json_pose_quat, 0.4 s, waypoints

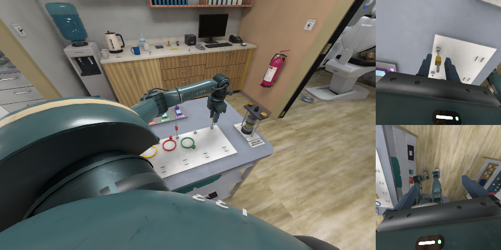R 351 -224 359, 0 0 -100, 0 -100 0, 110. L 552 342 91, 0 0 -100, -41 -91 0, 33. Base. Head 46 44. Camera 86 60 545, 50 52 -69, 72 -69 0
{"right": {"position": [0.351, -0.224, 0.359], "rotation": [0.000, -1.000, 0.000, 0.000], "gripper": 0.110}, "left": {"position": [0.552, 0.342, 0.091], "rotation": [0.002, -0.978, 0.210, 0.000], "gripper": 0.033}, "base": [0.000, 0.000, 0.000], "head": [0.811, 0.767]}

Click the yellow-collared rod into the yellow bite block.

{"left": {"position": [0.552, 0.342, 0.085], "gripper": 0.000}}
